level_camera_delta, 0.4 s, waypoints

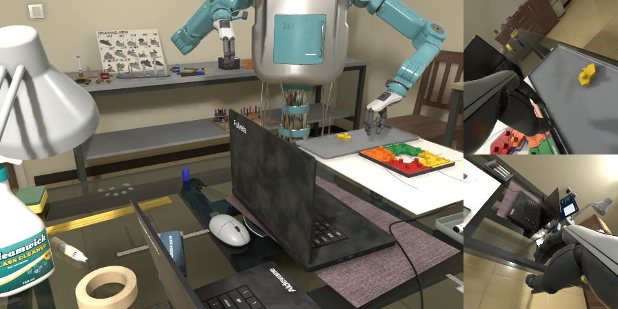R -13 179 1293, 0 100 0, 9 0 -100, 31, tips 15 24 124, 24 70 125, 6 70 125. L 484 407 1231, -2 100 -1, 93 2 38, 12, tips 15 -27 125, 15 -66 126, 7 -43 74. Base. Camera 469, 0 37 93, 100 1 0

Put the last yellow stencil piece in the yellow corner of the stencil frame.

R500500500500500500501t500500500i500500500m500500500 L450501555501572498501t500500500i500500500m500500500 B500500500
